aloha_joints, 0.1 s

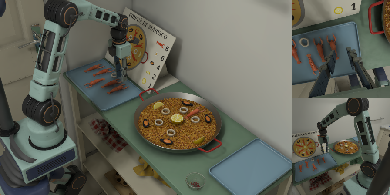R joints -16 21 3 102 -1 57 18, 479 151 889, 1 0 -100, 3 -100 0, 34. Torso joints 230. Base. Camera -302 -1101 1898, 47 63 -61, 80 -59 0
[-0.283, 0.360, 0.053, 1.784, -0.025, 0.989, 0.317, 0.25, 0.230, 0.000, 0.000, 0.000]

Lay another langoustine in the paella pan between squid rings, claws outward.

[-0.366, 0.356, 0.081, 1.794, -0.029, 0.988, 0.419, 0.25, 0.230, 0.000, 0.000, 0.000]
